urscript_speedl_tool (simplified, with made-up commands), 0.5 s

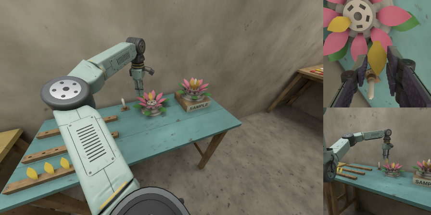R -127 356 564, -3 100 -1, -9 -1 -100, 27. Base. Camera 1348, 0 65 76, 100 0 0

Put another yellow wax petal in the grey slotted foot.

speedl(in_tool([0.031, -0.048, 0.070, 0.01, 0.01, -0.15]), a=5)
rq_move(200)
set_base([0.000, 0.000, 0.000])
